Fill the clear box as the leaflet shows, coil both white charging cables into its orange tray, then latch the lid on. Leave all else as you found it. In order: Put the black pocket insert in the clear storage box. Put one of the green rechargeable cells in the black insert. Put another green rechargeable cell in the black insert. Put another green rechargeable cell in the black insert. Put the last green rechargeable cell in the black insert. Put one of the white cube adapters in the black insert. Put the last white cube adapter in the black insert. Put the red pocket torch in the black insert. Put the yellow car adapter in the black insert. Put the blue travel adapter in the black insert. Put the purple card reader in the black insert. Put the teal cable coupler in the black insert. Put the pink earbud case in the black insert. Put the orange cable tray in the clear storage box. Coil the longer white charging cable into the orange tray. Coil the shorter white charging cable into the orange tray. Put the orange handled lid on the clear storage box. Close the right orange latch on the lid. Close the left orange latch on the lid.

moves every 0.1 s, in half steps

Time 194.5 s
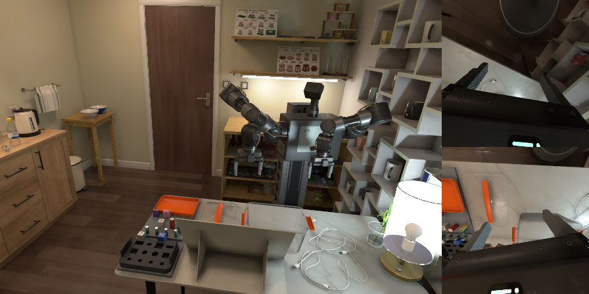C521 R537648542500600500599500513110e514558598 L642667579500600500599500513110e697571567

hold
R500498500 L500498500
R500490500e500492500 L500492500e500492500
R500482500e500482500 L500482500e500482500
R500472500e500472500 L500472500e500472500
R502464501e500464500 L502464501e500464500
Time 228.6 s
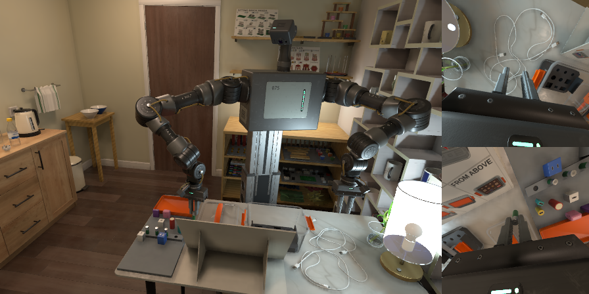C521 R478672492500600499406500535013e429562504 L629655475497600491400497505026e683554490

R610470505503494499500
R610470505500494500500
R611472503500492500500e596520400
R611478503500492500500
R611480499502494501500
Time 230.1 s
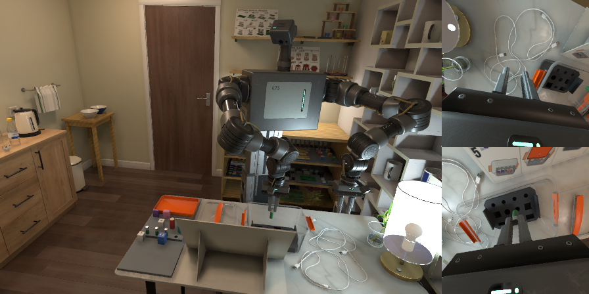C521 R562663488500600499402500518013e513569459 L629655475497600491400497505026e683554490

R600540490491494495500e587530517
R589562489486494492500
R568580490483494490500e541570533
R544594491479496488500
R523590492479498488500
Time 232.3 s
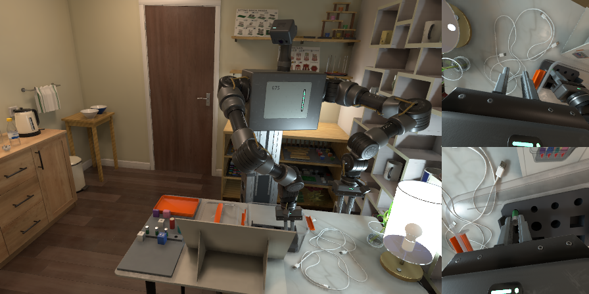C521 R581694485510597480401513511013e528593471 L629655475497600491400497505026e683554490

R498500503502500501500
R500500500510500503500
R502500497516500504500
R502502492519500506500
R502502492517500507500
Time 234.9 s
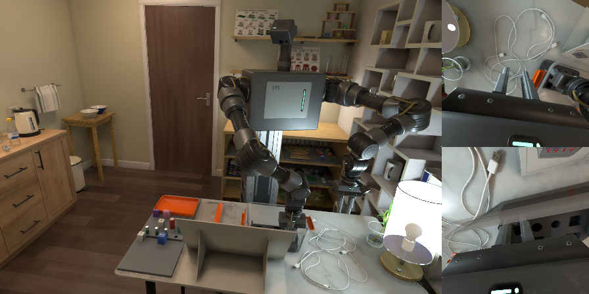C521 R582697483503600500401503513019e531593471 L629655475497600491400497505026e683554490

R488432500e492456473
R476410502500502504500
R453404506502502505509
R428414510502504504500
R404438512501504503500
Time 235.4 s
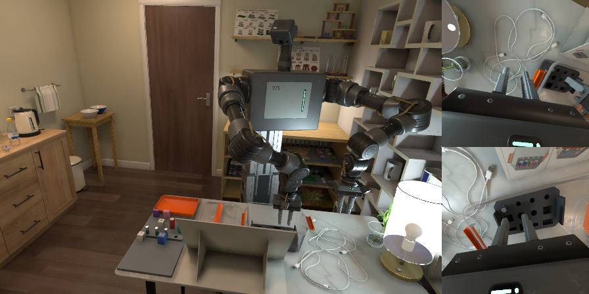C521 R571676485501600500401501515028e523580463 L629655475496600491400497505026e683554490

R388464515501506503500
R381482515502506501500e398480490
R380494517502506501500e390488500
R380498517502506501500e384494510
R382502518502506501500e379498519
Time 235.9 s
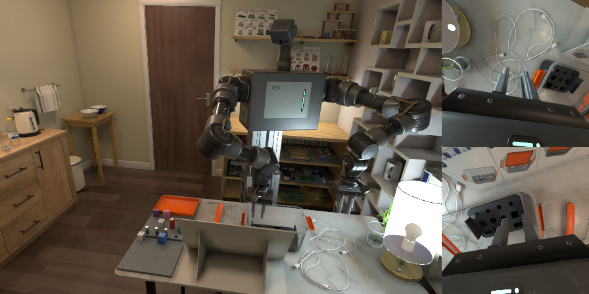C521 R542672489500600500402500520028e496576462 L629655475496600491400497505026e683554490

R378502516500506500500e374492527
R381504515500506500500
R380504513
R381506511500506500500
R382508509500506500500
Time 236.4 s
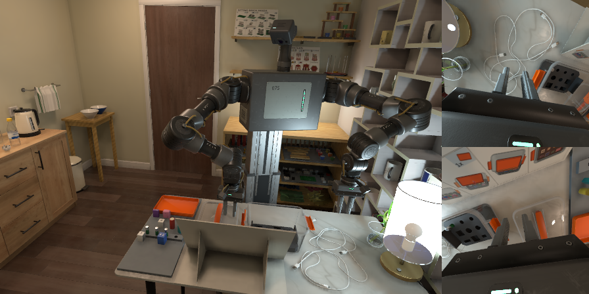C521 R511673492500600500403500525028e463573473 L629655475497600491400497505026e683554490

R381510511500506500500
R380512508500506500500
R381512506500506500500e400466591
R382514505500506500500e413462589
R383514503500506500500
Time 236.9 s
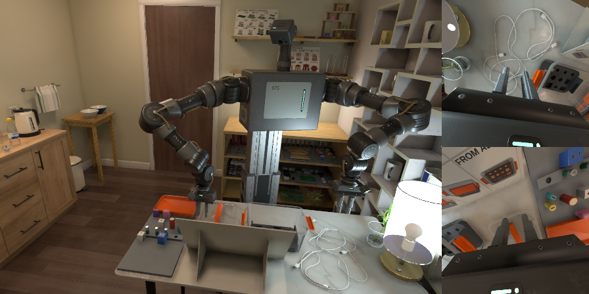C521 R481676494500600500405500530028e435566495 L629654475497600491400497505026e683554490

R381516504500506500500
R382516502500506500500
R381516504500506500500
R383516503
R383516503499504502500
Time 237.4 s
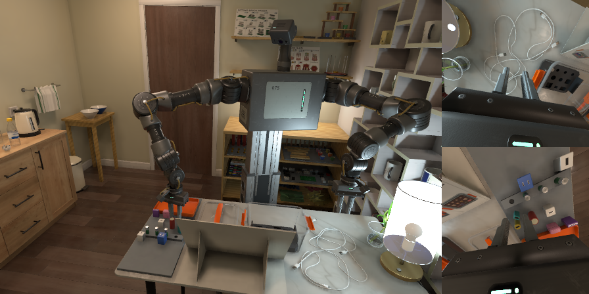C521 R451681495500600501406500534028e423560514 L629655475497600491400497505026e683554490

R383516500499506502500
R382518502500508500500
R384518501498506499500
R402522502
R435530502499502502500
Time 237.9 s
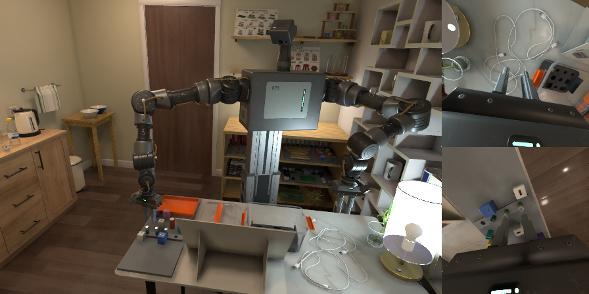C521 R423686495500600500408500538028e421558521 L629654475497600491400497505026e683554490

R468532500
R488520500500502500500
hold
hold
hold
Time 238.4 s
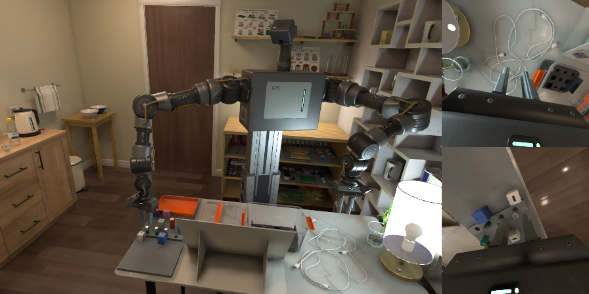C521 R421690496500600500408500539028e422561519 L629655475497600491400497505026e683554490

R500500500
hold
R501502498
R502512501
R503526502
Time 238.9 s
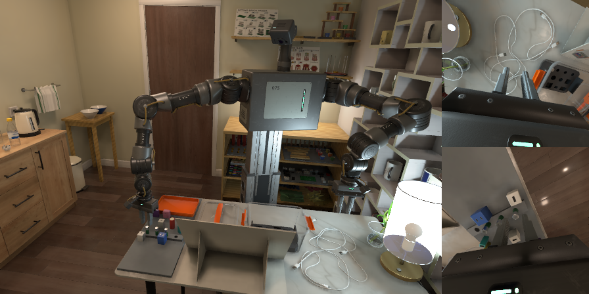C521 R421691495500600500408500539028e422562518 L629655475497600491400497505026e683554490

R503534502
R503532499
R500520500
R500508500
R500502500
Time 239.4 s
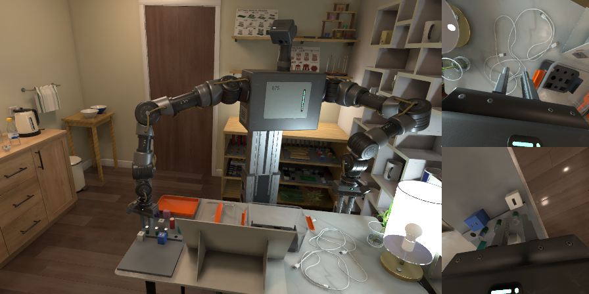C521 R421697495500600500408500539028e425567515 L629655475497600491400497505026e683554490

hold
hold
hold
R500500500500500500472
hold
hold
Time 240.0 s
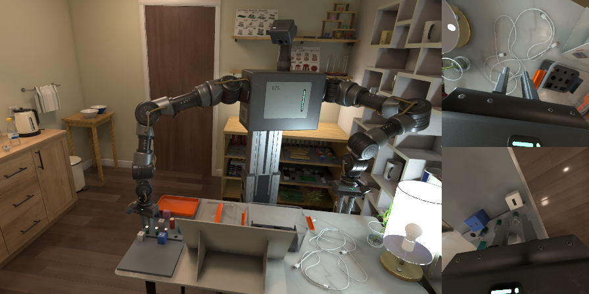C521 R421697495500600500408500539020e425567515 L629655475497600491400497505026e683554490

hold
hold
hold
R502486501
R504462500
R516434500
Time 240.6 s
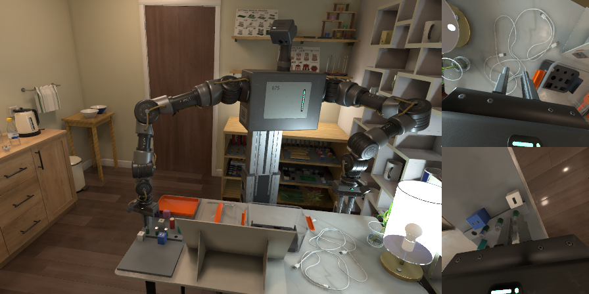C521 R421694495500600500408500539013e423565516 L629655475497600491400497505026e683554490

R538414501500498500500
R564414500500496500500
R591432498500494500500
R608454497
R614470498503494499500
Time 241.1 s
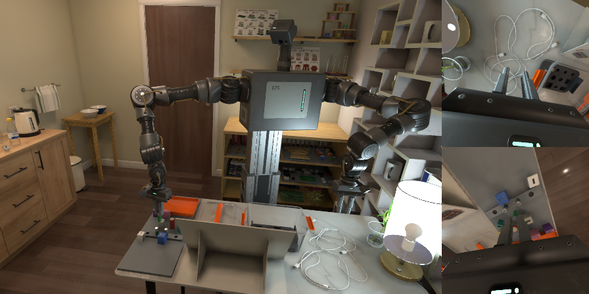C521 R438676495499600499407500536013e419554524 L629654476497600491400497505026e683554490

R619476496501494498500
R618478498500494500500 L500500500
R620478499500494500500
R620478499503494499500
R619478496501494498500
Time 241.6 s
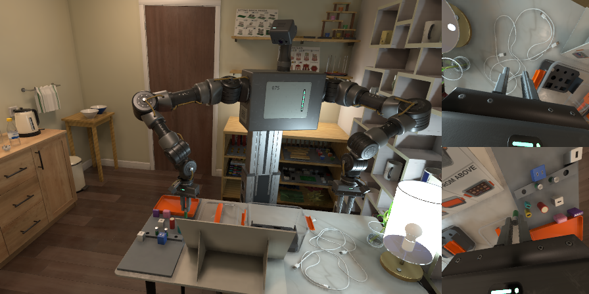C521 R469670495500600500405500531013e424560512 L629654476497600491400497505026e683554490

R617478497500494500500
R618480498500492500500e572534398
R618482498502492501500
R618484495502494501500
R620486495502494501500
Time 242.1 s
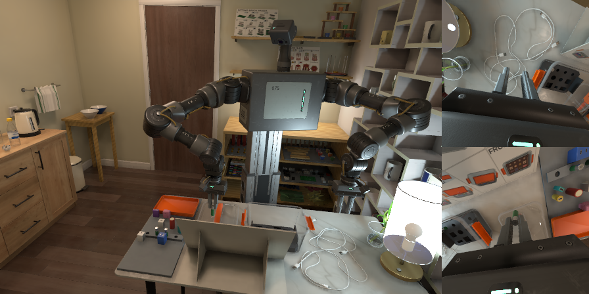C521 R498665493500600500403500526013e443569487 L629655475497600491400497505026e683554490

R620488495500494500500
R620488495500494500500e643508406
R619490494500494500500e655490413
R620494492500494500500e655488429
R620496492500494500500e652484446
